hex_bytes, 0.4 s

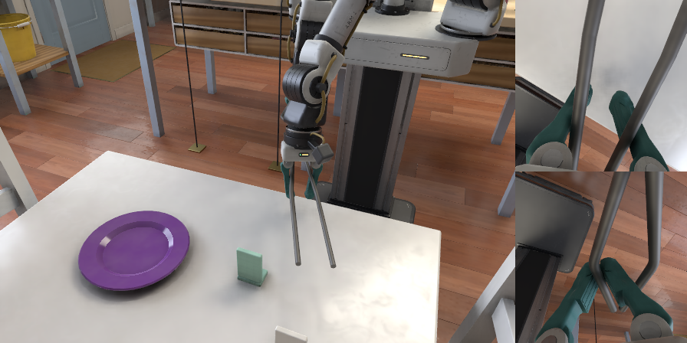R 91 434 837, -9 99 6, -96 -7 -26, 0. L 75 453 578, -3 96 -27, -100 -3 -1, 18. Camera 1227, 0 58 82, 100 1 0

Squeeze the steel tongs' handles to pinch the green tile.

90D5927BF83F7C8B2AFFF7D887A7F87247DDB08BFF
